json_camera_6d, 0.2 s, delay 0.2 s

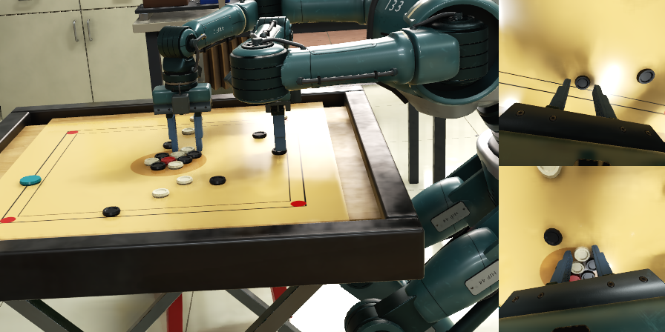R -124 -41 1660, 7 94 33, 100 -5 -4, 37. L 60 -50 1610, 7 94 34, 2 -34 94, 42. Base. Camera 527, -7 -94 -34
{"right": {"position": [-0.124, -0.041, 1.660], "rotation": [0.024, -0.335, 0.942, 0.998, -0.054, -0.044], "gripper": 0.037}, "left": {"position": [0.060, -0.050, 1.610], "rotation": [-0.997, 0.063, 0.041, 0.017, -0.341, 0.940], "gripper": 0.042}, "base": [0.000, 0.000, 0.000]}

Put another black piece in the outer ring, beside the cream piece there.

{"right": {"position": [-0.126, -0.052, 1.658], "rotation": [0.020, -0.334, 0.942, 0.998, -0.055, -0.040], "gripper": 0.037}, "left": {"position": [0.060, -0.050, 1.610], "rotation": [-0.997, 0.063, 0.041, 0.017, -0.341, 0.940], "gripper": 0.042}, "base": [0.000, 0.000, 0.000]}
